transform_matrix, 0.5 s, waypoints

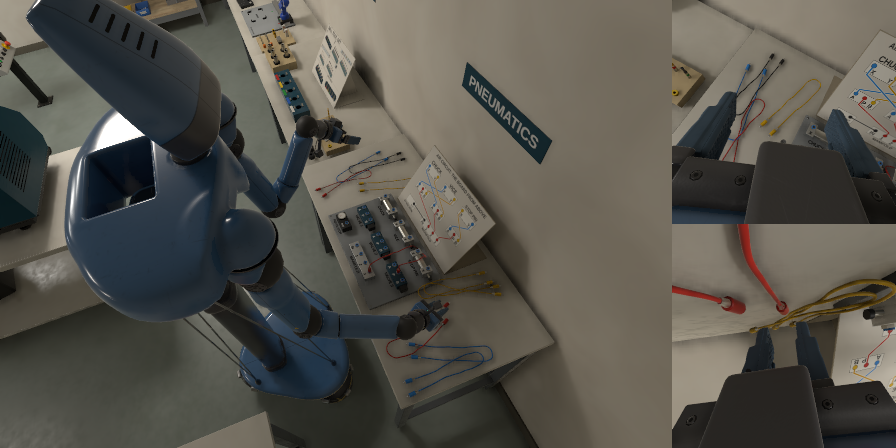R 585 -277 848, 78 24 -57, -29 96 0, 26. L 504 371 1178, 72 26 -64, 34 -94 0, 94. Base. Camera 175 -661 2134, 12 56 -82, 93 -34 -10
right matrix: -0.548 -0.294 0.783 0.585 -0.167 0.956 0.243 -0.277 -0.820 0.003 -0.573 0.848; gripper: 0.026
left matrix: 0.602 0.344 0.721 0.504 0.220 -0.939 0.264 0.371 0.768 -0.001 -0.641 1.178; gripper: 0.094
base: 0.000 0.000 0.000

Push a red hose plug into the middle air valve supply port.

right matrix: -0.541 -0.335 0.771 0.601 -0.189 0.942 0.277 -0.274 -0.819 0.004 -0.573 0.833; gripper: 0.022
